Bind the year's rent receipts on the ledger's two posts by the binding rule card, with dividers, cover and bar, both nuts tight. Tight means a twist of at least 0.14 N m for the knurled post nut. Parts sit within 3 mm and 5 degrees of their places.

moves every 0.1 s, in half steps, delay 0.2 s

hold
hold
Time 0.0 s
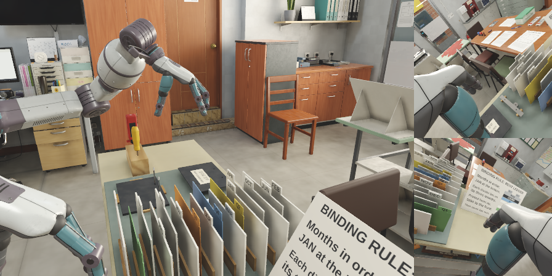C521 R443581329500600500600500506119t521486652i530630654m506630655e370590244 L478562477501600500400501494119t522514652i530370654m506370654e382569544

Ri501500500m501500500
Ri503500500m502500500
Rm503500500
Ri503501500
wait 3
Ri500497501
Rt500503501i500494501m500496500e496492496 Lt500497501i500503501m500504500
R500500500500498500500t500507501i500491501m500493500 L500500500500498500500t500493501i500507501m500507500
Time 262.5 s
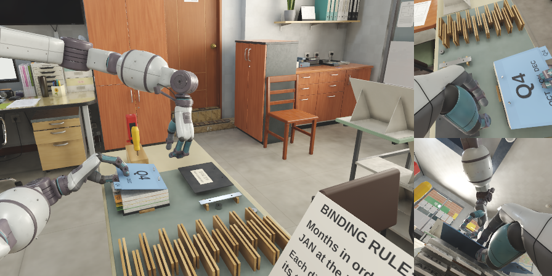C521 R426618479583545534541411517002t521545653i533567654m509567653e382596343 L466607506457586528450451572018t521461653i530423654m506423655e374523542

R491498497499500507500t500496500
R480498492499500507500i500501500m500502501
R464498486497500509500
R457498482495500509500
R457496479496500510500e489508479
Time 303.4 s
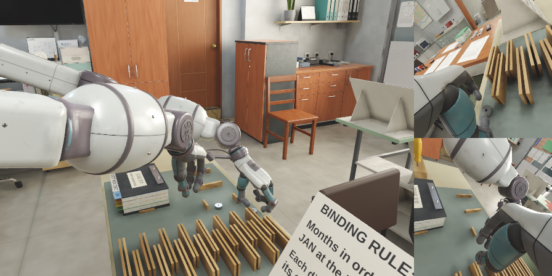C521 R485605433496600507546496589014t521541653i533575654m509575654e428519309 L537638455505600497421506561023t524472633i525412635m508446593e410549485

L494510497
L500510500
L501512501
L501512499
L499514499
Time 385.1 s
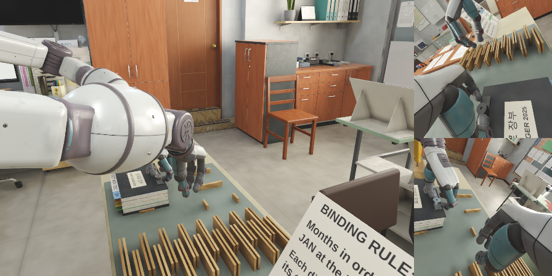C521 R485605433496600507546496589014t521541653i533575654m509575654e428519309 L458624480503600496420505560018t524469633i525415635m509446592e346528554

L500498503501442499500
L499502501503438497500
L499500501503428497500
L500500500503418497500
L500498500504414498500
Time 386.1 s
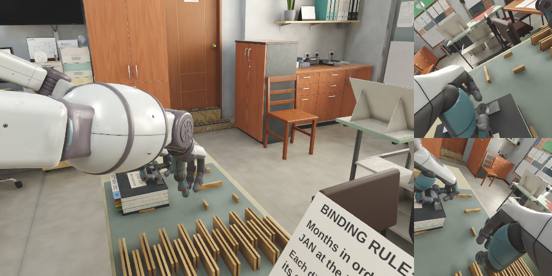C521 R485605433496600507546496589014t521541653i533575654m509575654e428519309 L457623482505600501418505444018t524469633i525415635m509446592e346554543

L499502499504496501500
hold
hold
L500498500501504501500t500498500i500502500
L500498500503508500500t500495500i500505500
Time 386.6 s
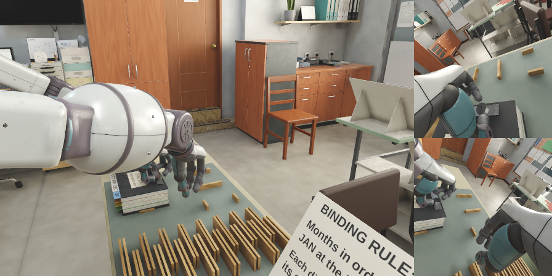C521 R485605433496600507546496589014t521541653i533575654m509575654e428519309 L456624482504600504432506427018t524469633i525415635m509446592e350560538

L500498500
L499500499500504500500t500498500i500505500
L500500500t500503500i500505500
L501500501500502500500t500503500i500505500
L501500501500504500500i500505500
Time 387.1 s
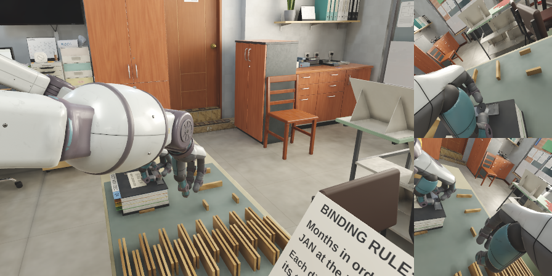C521 R485605433496600507546496589014t521541653i533575654m509575654e428519309 L456623481504600505429507429012t524465633i526420635m509446592e350559539

L500500500500508500500i500505500
L500500500500534500500t501494498i501505497m500500499
L501500499500562500500t501487495i502510494m500500496
L500500500497578500500t502483493i503515491e458428554
L500498500496580499500t501485494m500500496
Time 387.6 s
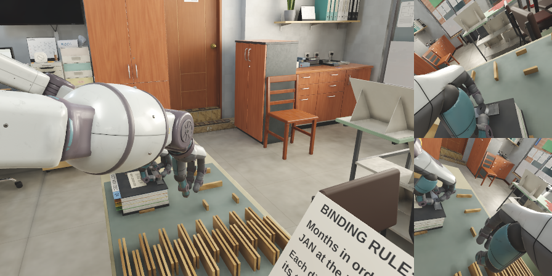C521 R485605433496600507546496589014t521541653i533575654m509575654e428519309 L457623482504600505422507437012t524467633i526425636m509446592e348557541

L501498501496574499500t501484494i503517492m500500496
L501498499497568500500m500500496
L501498499497564500500m500500496
L501500499496564499500m500500496
L501500499496560499500
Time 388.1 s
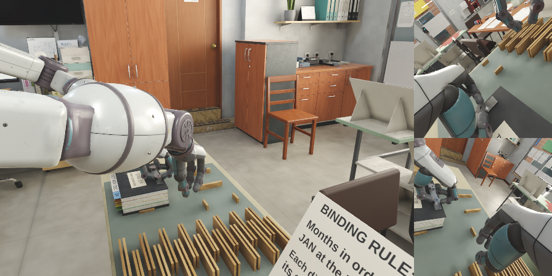C521 R485605433496600507546496589014t521541653i533575654m509575654e428519309 L457623481506600502400506498008t525464633i527425635m509446586e341541551

L501498499497558500500m500500496
L500498497497554500500e521462506
L501498499497550500500
L501498499500548500500m500498498
L501498499500550500500e525492493
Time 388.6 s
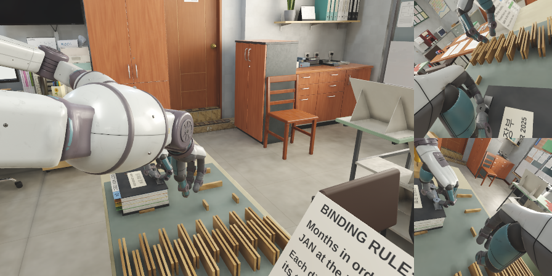C521 R485605433496600507546496589014t521541653i533575654m509575654e428519309 L458623481506600498413506548008t524464633i526425636m509446580e343532554

L501498499499550501500
L500498497499554501500
L501498496499558501500
L501498496499562501500
L500498494499564501500
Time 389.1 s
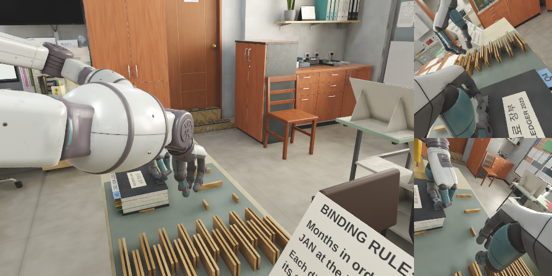C521 R485605433496600507546496589014t521541653i533575654m509575654e428519309 L458623480504600496442506581009t524464633i526425636m509444578e349530552

L500498494499564501500e553522470
L500498494500564500500
L500498494501564501500
L500498494501564501500
L498498496501564501500
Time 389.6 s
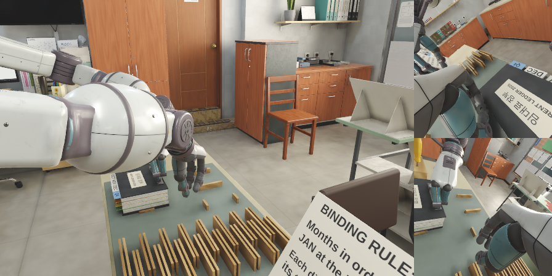C521 R485605433496600507546496589014t521541653i533575654m509575654e428519309 L457623479502600493494507600009t525464633i526425636m509444578e360537546

L498498496501562501500e564506458
L498498496503552503500
L500498497503538503500
L499500501500488500500
L499500501
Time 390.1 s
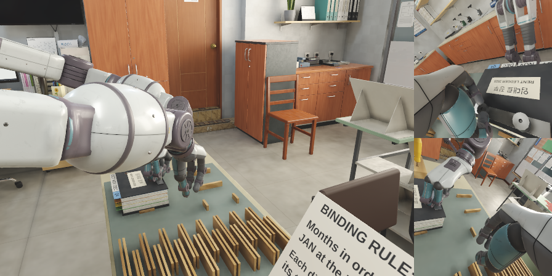C521 R485605433496600507546496589014t521541653i533575654m509575654e428519309 L457623479498600493546507589009t526464633i527426636m509444578e373540536

hold
hold
hold
L497500497504512501500
L496502496506524503500
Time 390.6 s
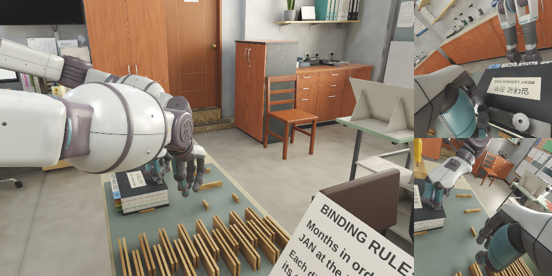C521 R485605434496600507546496589014t521541653i533575654m509575654e428519309 L457623479499600492541508591009t524464633i527426636m509444578e372540537

L496502496504530504500
L497502497503530503500
L497502497501520501500
hold
hold
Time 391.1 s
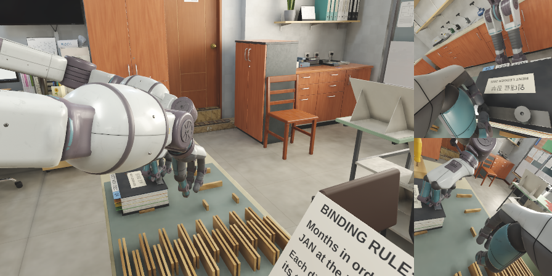C521 R485605433496600507546496589014t521541653i533575654m509575654e428519309 L457623478496600495557506582009t526464633i527427636m509444578e377541533

L496502499501510499500e508494497
R500498500 L496502499501518499500
L496502499501522501500
L496502499501520501500
L496502499501514501500
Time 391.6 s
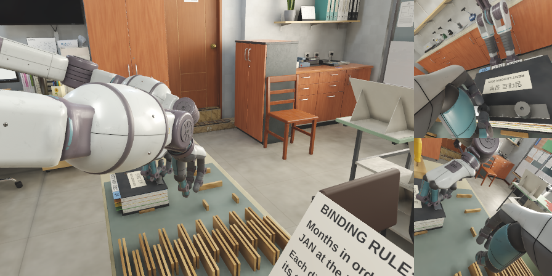C521 R485605433496600507546496589014t521541653i533575654m509575654e428519309 L457623478496600495564506576009t526464633i527427636m509444578e379540532

hold
hold
L496502499500514500500t498484492
L496502499500524500500
L497502497501520499500
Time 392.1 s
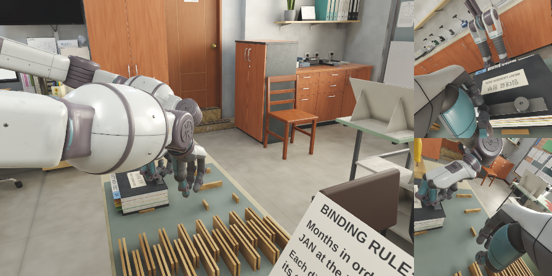C521 R485605433496600507546496589014t521541653i533575654m509575654e428519309 L456623478495600496571506570009t526464633i527427636m509444578e382540530

hold
hold
L500500500500500500500
hold
hold
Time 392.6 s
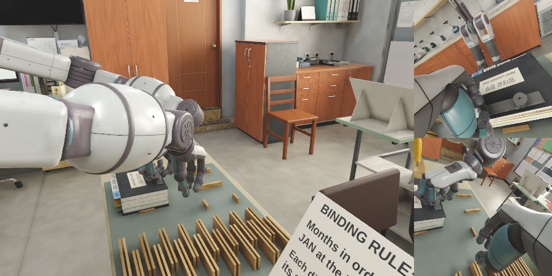C521 R485605433496600507545496589014t521541653i533575654m509575654e428519309 L456623478496600497579506562009t527464633i527427636m509444578e383540528

hold
L500500500500500500500
hold
hold
hold
Lt498485494i503515491
